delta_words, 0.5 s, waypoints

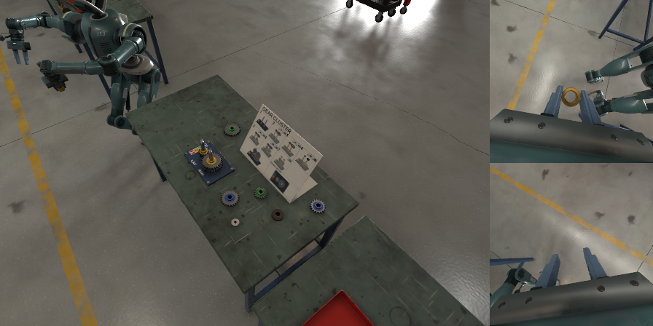R -1354 973 1505, -8 87 -49, -99 0 15, 45. L -1065 1007 1309, -32 87 38, 76 -1 65, 32. Base. Camera 1213, -1 80 60, 100 1 0

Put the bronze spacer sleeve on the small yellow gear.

R right 0 tipaway 0 L right 0 close 32 B599448531
